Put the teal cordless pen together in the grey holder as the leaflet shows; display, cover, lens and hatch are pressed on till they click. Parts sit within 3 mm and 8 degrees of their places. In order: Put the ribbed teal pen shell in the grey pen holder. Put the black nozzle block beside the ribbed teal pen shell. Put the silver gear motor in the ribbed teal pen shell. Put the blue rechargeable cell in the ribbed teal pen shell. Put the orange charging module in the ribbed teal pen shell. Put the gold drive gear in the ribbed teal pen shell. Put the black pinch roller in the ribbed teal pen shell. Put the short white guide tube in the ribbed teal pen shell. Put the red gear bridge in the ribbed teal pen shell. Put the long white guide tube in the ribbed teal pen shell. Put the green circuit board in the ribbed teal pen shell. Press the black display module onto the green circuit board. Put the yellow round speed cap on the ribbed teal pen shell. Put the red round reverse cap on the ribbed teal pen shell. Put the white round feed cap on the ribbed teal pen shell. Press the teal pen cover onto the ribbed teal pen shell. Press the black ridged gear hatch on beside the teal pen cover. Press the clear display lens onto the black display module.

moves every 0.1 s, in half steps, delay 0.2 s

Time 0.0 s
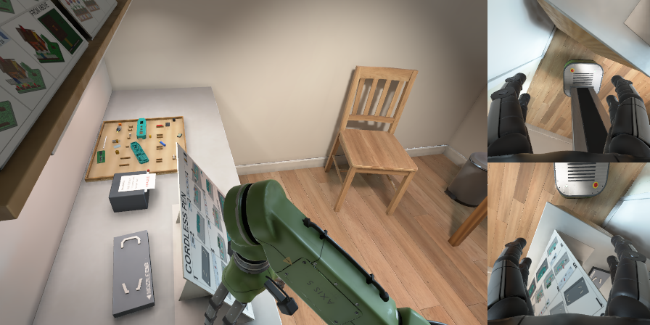C540 R507635307500600500425500434126t518426647i518574647m482574647r482426647e568600268 L457635255500600500575500566126t518574647i518426647m482426647r482574647e500598197

R501500498 L501500498
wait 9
B499499501
B497498504
B494495509
B491492514
B488490519
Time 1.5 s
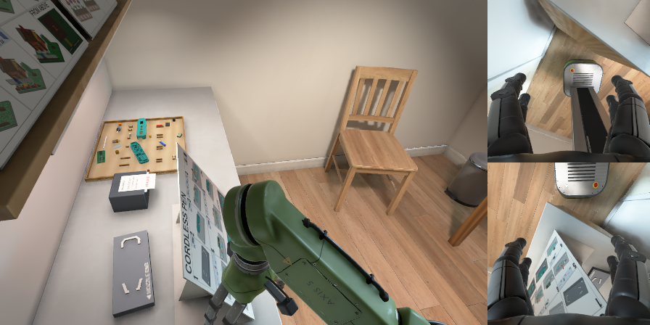C540 R507635307500600500425500434126t518426647i518574647m482574647r482426647e568600268 L457635255500600500575500566126t518574647i518426647m482426647r482574647e501598196

B485487523
B482484527
R503498500 L503498500 B480482531
B477480536
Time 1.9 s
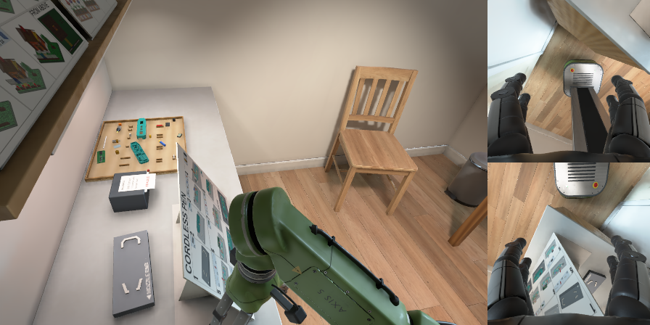C540 R509635304500600500429500430126t518426647i518574647m482574647r482426647e572600268 L462635249500600500571500570126t518574647i518426647m482426647r482574647e508598193

B474477540
B472475544
B469472548
B467470553
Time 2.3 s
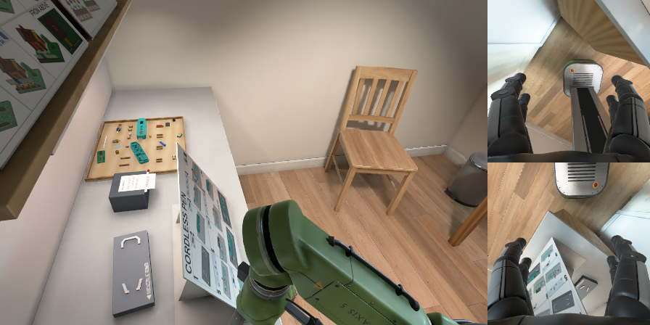C540 R514635297501600500437500422126t518426647i518574647m482574647r482426647e579599269 L474635237500600500563500578126t518574647i518426647m482426647r482574647e524597188

B464468556
B463466559
B460463563
B459461566
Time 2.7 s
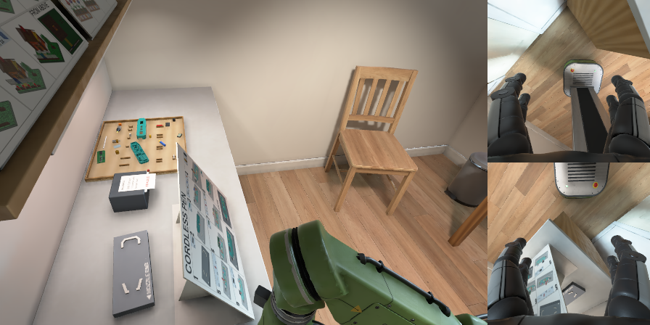C540 R521635289500600500451500413126t518426647i518574647m482574647r482426647e590599272 L491635224500600500549500587126t518574647i518426647m482426647r482574647e547598183

B456459569
B455458572
B453456575
B452455577
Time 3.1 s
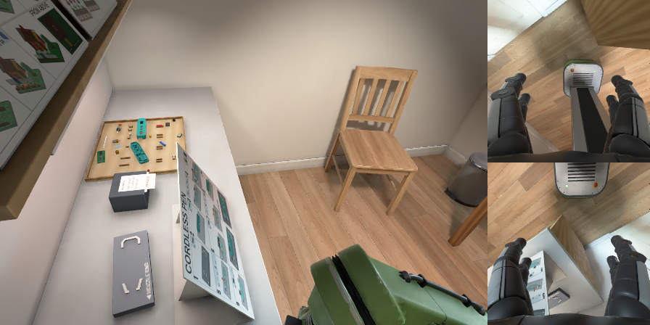C540 R532635281500600500469500405126t518426647i518574647m482574647r482426647e602599278 L515635211500600500531500595126t518574647i518426647m482426647r482574647e578598182

B451453579
B450452581
B449450583
B448449585
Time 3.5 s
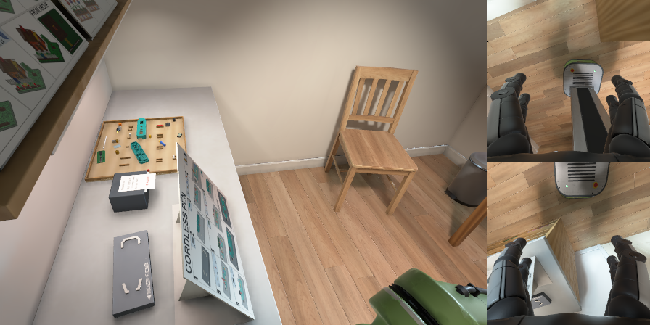C540 R547634274500600500491500400126t518426647i518574647m482574647r482426647e616599287 L546634202500600500509500600126t518574647i518426647m482426647r482574647e613598189

B447449586
R500500504 B446448587
B445447588
B445447589
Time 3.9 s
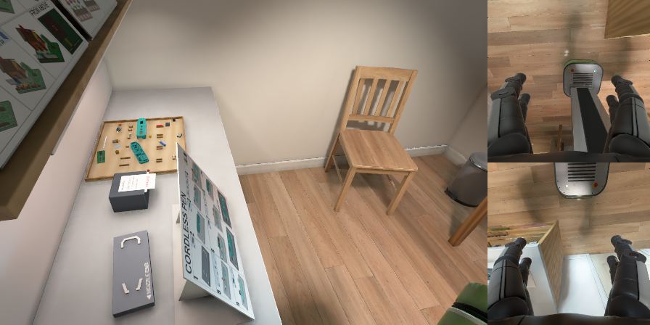C540 R564635272500600500517500401126t518426647i518574647m482574647r482426647e627599301 L581634202500600500484500599126t518574647i518426647m482426647r482574647e649598205

B445447590
B445446590
B445446590
B445447589
